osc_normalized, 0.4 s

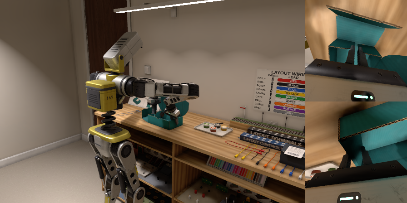R 458 -156 43, 43 7 -90, 6 99 10, 30. L 468 63 69, -1 -1 -100, 100 -5 0, 10. Base. Camera -851 -1157 647, 70 66 -26, 68 -73 -1

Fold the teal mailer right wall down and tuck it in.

[-0.008, -0.036, -0.007, -0.147, -0.130, 0.002, 0.67, 0.000, 0.000, 0.000, 0.000, 0.000, 0.000, 0.77, 0.000, 0.000, 0.000]
